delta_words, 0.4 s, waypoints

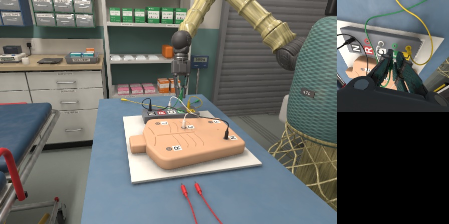R 65 312 919, 2 96 -28, 99 1 10, 11. Base. Camera 435, 1 40 92, 100 -3 0

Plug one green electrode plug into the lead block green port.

R left 1 down 4 away 5 close 10 B500500500
